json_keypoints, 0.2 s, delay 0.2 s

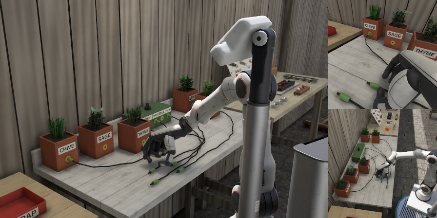R 526 86 873, -18 42 -89, 91 41 2, 16, tips 24 40 155, 24 93 157, 9 62 105, -14 57 93, -30 56 85. Base. Camera -609 769 1573, 80 -51 -33, -54 -84 0
{"arm": {"points": [547.1, 35.3, 979.8, 509.4, 78.8, 873.0, 542.2, 93.7, 873.6], "thumb": [24.0, 40.1, 154.7], "index": [24.1, 93.2, 156.9], "middle": [9.0, 61.6, 105.3], "ring": [-13.7, 57.5, 93.2], "little": [-30.0, 55.6, 84.7]}, "base": [0.0, 0.0, 0.000]}

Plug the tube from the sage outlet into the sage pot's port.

{"arm": {"points": [534.9, 47.7, 952.6, 502.2, 93.4, 845.5, 529.3, 105.6, 846.5], "thumb": [24.1, 42.8, 153.8], "index": [24.7, 87.8, 155.4], "middle": [9.0, 61.6, 104.4], "ring": [-13.7, 57.5, 93.3], "little": [-29.8, 55.6, 83.7]}, "base": [0.2, 0.1, 0.000]}
